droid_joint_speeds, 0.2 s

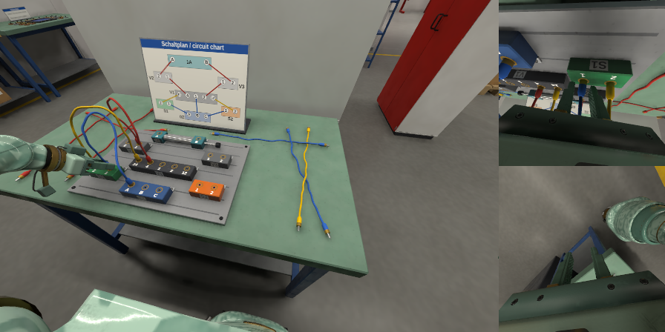R joints 117 90 -101 127 137 -120 -159, 335 -402 177, 0 1 -100, -84 55 1, 34. L joints 115 100 -126 96 115 -41 -19, 438 562 67, 62 -16 -77, 26 97 1, 27. Torso joints 342. Base. Head 12 47. Camera 142 17 498, 66 14 -74, 21 -98 0

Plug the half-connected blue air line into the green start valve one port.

[0.00, -0.01, 0.00, 0.00, 0.00, 0.00, 0.00, 0.70, 0.00, -0.01, -0.01, -0.01, 0.01, 0.01, -0.01, 0.72, 0.000, 0.000, 0.000, 0.00, 0.00, 0.00]
